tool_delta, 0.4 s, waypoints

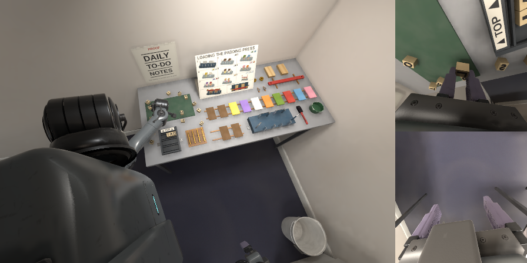R 219 782 -265, 0 100 0, 41 0 -91, 94. L -263 899 457, -32 93 16, -43 1 -90, 25. Base. Head 66 69. Camera 1768, 0 93 36, 100 0 0

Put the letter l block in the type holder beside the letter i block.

R500500500 L573578477475499438489 B500500500
